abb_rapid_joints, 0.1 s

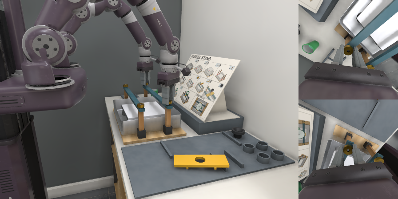R joints -13 31 27 86 1 36 -113, 475 -88 165, 0 1 -100, -81 -58 -1, 29. L joints 13 31 25 89 0 35 111, 473 282 166, 1 0 -100, -82 -57 -1, 28. Torso joints 789. Base. Camera 192 -804 406, 26 92 -30, 96 -27 -1
T_ROB_R: MoveAbsJ [-13.4,30.7,26.7,85.9,0.9,36.3,-113.0], vmax, fine, tool0;
T_ROB_R: g_MoveTo 28.7;
T_ROB_L: MoveAbsJ [12.9,30.9,24.8,88.5,0.4,35.1,111.4], vmax, fine, tool0;
T_ROB_L: g_MoveTo 28.5;
Set_torso [789.4];
Set_base [0.0,0.0,0.0];

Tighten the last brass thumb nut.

T_ROB_R: MoveAbsJ [-13.5,30.6,26.7,86.0,0.4,36.1,-82.5], vmax, fine, tool0;
T_ROB_R: g_MoveTo 0.0;
T_ROB_L: MoveAbsJ [12.8,31.1,24.7,88.1,0.2,36.0,81.5], vmax, fine, tool0;
T_ROB_L: g_MoveTo 0.5;
Set_base [0.0,-0.1,0.0];
